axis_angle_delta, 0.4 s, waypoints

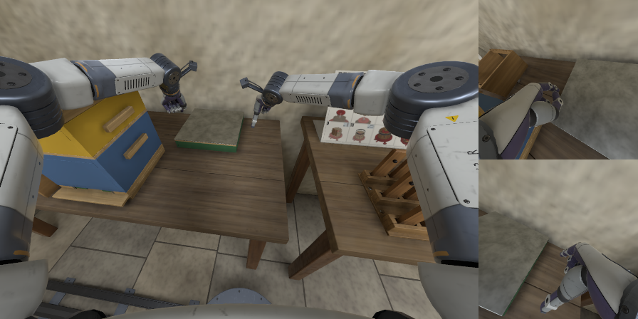R 757 -66 148, 12 26 -96, 99 -14 8, 72, tips 15 -13 123, 15 105 124, 6 43 74, -10 40 66, -22 39 60. L 750 236 160, 1 -24 -97, -74 -65 16, 0, tips 33 -78 94, 29 -110 121, 5 -40 64, -10 -37 59, -22 -38 54. Base. Head 0 46. Camera 131 0 522, 70 0 -72, 0 -100 0

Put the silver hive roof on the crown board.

right position: 4.8 3.2 -5.8; rotation: 0.02 -0.66 -0.75 1.6; gripper: 7.2; thumb: 0.0 0.0 0.0; index: 0.1 0.1 -0.1; middle: 0.0 0.0 0.1; ring: 0.0 0.0 0.0; little: 0.0 0.0 0.0
left position: 4.8 3.8 -6.6; rotation: -0.44 -0.11 0.89 4.0; thumb: 0.0 0.0 0.0; index: 0.0 0.0 0.0; middle: 0.0 0.1 0.1; ring: 0.0 0.0 0.0; little: 0.0 0.0 0.0
base: 0.0 0.0 0.0
